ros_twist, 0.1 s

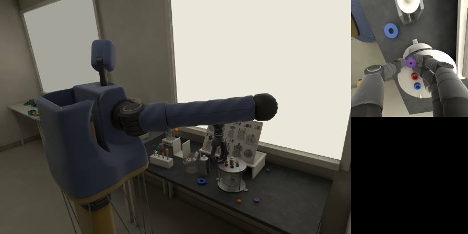R 616 -308 182, 0 0 -100, 98 -19 0, 15, tips 0 -19 176, 15 19 178, -15 18 178. Base. Camera -448 -1109 954, 63 71 -33, 73 -68 -6

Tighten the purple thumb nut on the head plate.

twist: {linear: {x: 0.004, y: -0.001, z: 0.015}, angular: {x: 0.00, y: 0.00, z: 0.23}}
gripper: {position: 0.001}
thumb: {thumb_x: 0.000, thumb_y: -0.040, thumb_z: 0.015}
index: {index_x: 0.000, index_y: 0.040, index_z: 0.010}
middle: {middle_x: 0.000, middle_y: 0.035, middle_z: 0.010}
cmd_vel: {linear: {x: 0.000, y: 0.000}, angular: {z: 0.00}}
